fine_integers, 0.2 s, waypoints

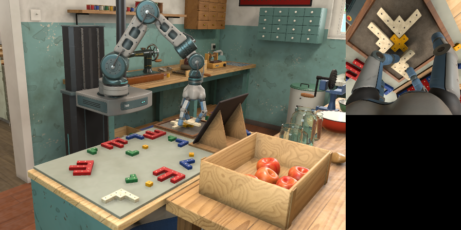R 459 131 71, 0 0 -100, 100 4 0, 32, tips 0 -26 157, 97 0 156, 0 25 157, -97 0 156. Base. Camera 1306 -1052 507, -61 74 -28, 77 64 3
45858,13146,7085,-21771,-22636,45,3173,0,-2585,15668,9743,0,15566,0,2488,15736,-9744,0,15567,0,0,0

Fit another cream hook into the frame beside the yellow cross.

44836,17500,6085,-22058,-22358,-85,1709,0,-2038,15475,9675,0,15601,0,1637,15338,-9735,0,15570,14,1,-7
